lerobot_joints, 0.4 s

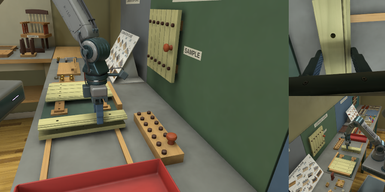R joints -22 36 -31 117 33 35 -46, 506 -24 872, 0 0 -100, 25 -97 0, 55. Torso joints 526. Base. Camera 581 -662 1212, 11 92 -38, 99 -10 5
{"j1.pos": -22.3, "j2.pos": 36.5, "j3.pos": -31.5, "j4.pos": 117.1, "j5.pos": 32.9, "j6.pos": 34.9, "j7.pos": -46.0, "grip.pos": 50, "t1.pos": 526.1, "forward.pos": 0.0, "left.pos": 0.0, "turn_left.pos": 0.0}

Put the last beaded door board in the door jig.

{"j1.pos": -36.3, "j2.pos": 33.2, "j3.pos": -32.2, "j4.pos": 120.8, "j5.pos": 31.4, "j6.pos": 34.4, "j7.pos": -31.5, "grip.pos": 35, "t1.pos": 526.1, "forward.pos": 0.0, "left.pos": 0.0, "turn_left.pos": 0.0}
